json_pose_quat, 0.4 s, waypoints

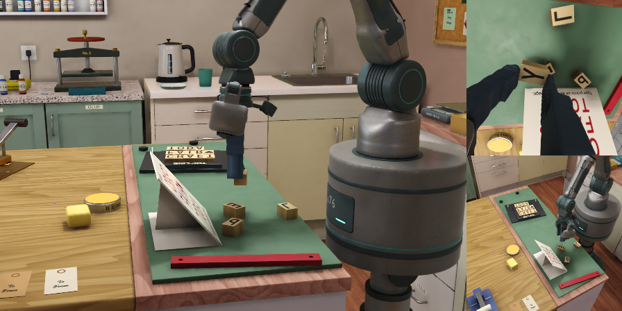R 477 153 100, 4 11 -99, 32 94 11, 38. Base. Camera 817 1267 429, -28 -93 -24, -96 29 0
{"arm": {"position": [0.477, 0.153, 0.100], "rotation": [0.009, 0.164, 0.985, 0.057], "gripper": 0.038}, "base": [0.000, 0.000, 0.000]}

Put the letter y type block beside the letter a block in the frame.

{"arm": {"position": [0.462, 0.032, 0.100], "rotation": [0.030, 0.523, 0.850, 0.045], "gripper": 0.032}}
